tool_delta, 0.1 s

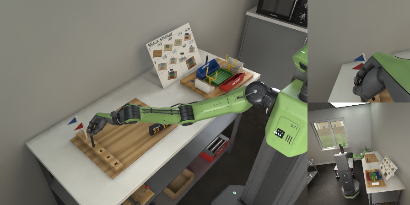R -287 895 836, -64 64 -42, -55 0 84, 6, tips 15 37 124, 21 58 126, 4 58 125, -12 52 122. Base. Camera 1917, 0 65 76, 100 0 0

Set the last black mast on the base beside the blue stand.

R495502490498500499494t501510497i500493498m500497499r500500500 B500500500
